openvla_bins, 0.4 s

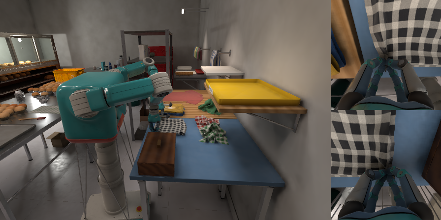R -69 136 1099, 2 93 37, -78 25 -58, 0, tips 0 -6 122, 10 0 123, 0 7 122, -4 0 121. L -46 58 1291, 1 93 37, 63 29 -72, 3, tips 0 8 122, 8 0 123, 0 -8 123, -9 0 123. Base. Camera 567, -2 -93 -38

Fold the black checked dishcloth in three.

127 131 129 128 128 128 0 128 128 128 128 128 128 128 128 128 128 128 128 127 130 130 128 128 128 0 128 128 128 128 128 128 128 128 128 128 128 128 128 128 128
